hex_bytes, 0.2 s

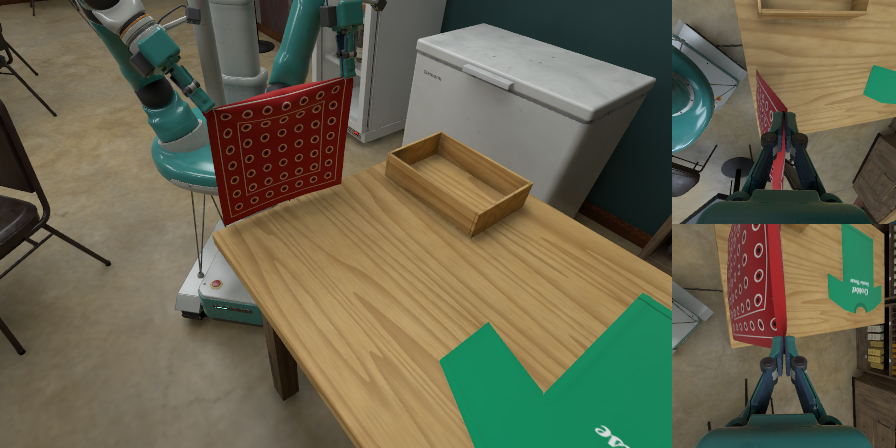R -234 333 681, 62 77 -16, 46 -52 -72, 2. L 34 329 847, 12 97 -19, 52 -23 -83, 2. Camera 1470, 2 68 73, 100 -3 0

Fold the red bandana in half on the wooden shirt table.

74893296E6997FC768F9F7FF9AA9146C67FF7FFFFF
